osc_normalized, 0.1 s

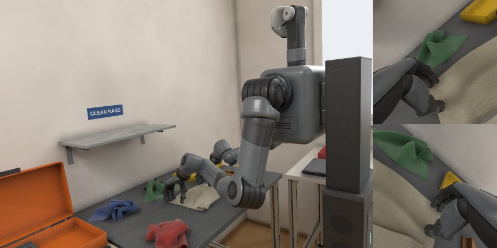R 540 -33 17, 4 0 -100, 100 8 3, 40, tips 16 19 124, 26 75 124, 6 75 125, -15 75 121. L 523 186 18, 4 0 -100, -100 -8 -4, 39, tips 16 -19 124, 26 -75 125, 6 -75 125, -15 -75 121. Base. Camera -297 927 502, 69 -71 -13, -72 -69 -8

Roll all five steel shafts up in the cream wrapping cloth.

[0.000, 0.000, 0.000, 0.000, 0.000, 0.000, 0.16, 0.000, 0.000, 0.000, 0.000, 0.000, 0.000, 0.000, 0.000, 0.000, 0.000, 0.000, 0.000, 0.003, 0.001, 0.001, 0.000, 0.000, 0.000, 0.16, 0.000, 0.000, 0.000, 0.000, 0.000, 0.000, 0.000, 0.000, 0.000, 0.000, 0.000, 0.000, 0.000, 0.000, 0.000]
